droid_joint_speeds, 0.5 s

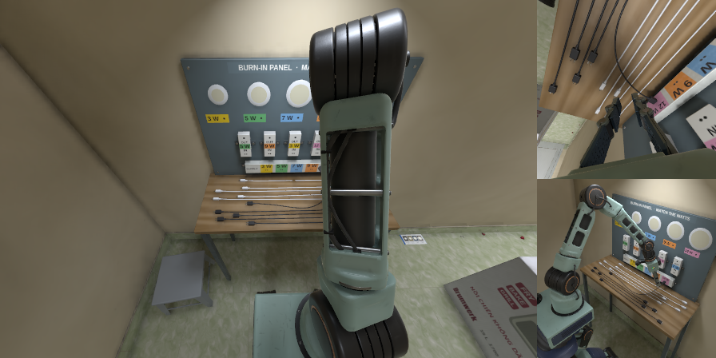R joints -14 30 -33 113 17 22 14, 541 -170 127, 28 -24 -93, 66 75 1, 26. Torso joints 307. Base. Camera 0 133 683, 69 -1 -72, -2 -100 0

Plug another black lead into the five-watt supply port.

[-0.44, 0.19, -0.42, 0.13, 0.09, 0.06, 0.74, 0.81, 0.000, 0.000, 0.000, 0.000]
